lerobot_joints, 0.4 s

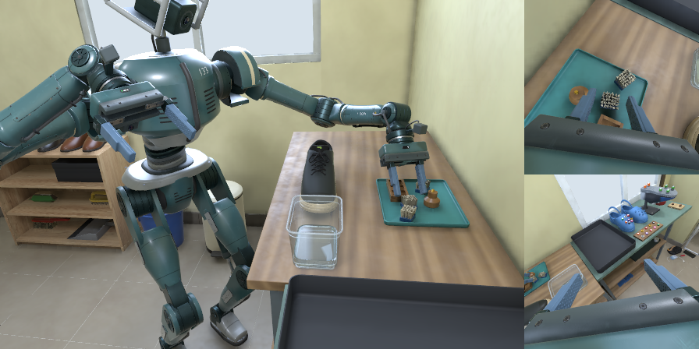R joints 74 66 -43 130 -118 81 47, 484 -245 314, 83 15 -54, 18 -98 0, 110. L joints 44 48 -31 80 -106 66 -25, 610 325 52, 52 -38 -76, -59 -81 0, 54. Torso joints 323. Base. Camera 1064 -482 517, -72 55 -42, 63 77 -7
{"right_j1.pos": 74.1, "right_j2.pos": 65.7, "right_j3.pos": -42.6, "right_j4.pos": 130.0, "right_j5.pos": -117.8, "right_j6.pos": 81.2, "right_j7.pos": 47.0, "right_grip.pos": 100, "left_j1.pos": 43.7, "left_j2.pos": 48.0, "left_j3.pos": -31.1, "left_j4.pos": 80.0, "left_j5.pos": -106.3, "left_j6.pos": 66.3, "left_j7.pos": -25.3, "left_grip.pos": 49, "t1.pos": 323.1, "forward.pos": 0.0, "left.pos": 0.0, "turn_left.pos": 0.0}

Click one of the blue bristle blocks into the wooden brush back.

{"right_j1.pos": 74.2, "right_j2.pos": 65.6, "right_j3.pos": -42.6, "right_j4.pos": 130.0, "right_j5.pos": -117.8, "right_j6.pos": 81.2, "right_j7.pos": 47.0, "right_grip.pos": 100, "left_j1.pos": 42.2, "left_j2.pos": 47.5, "left_j3.pos": -31.5, "left_j4.pos": 79.0, "left_j5.pos": -106.6, "left_j6.pos": 64.3, "left_j7.pos": -26.4, "left_grip.pos": 49, "t1.pos": 323.2, "forward.pos": 0.1, "left.pos": 0.1, "turn_left.pos": 0.0}
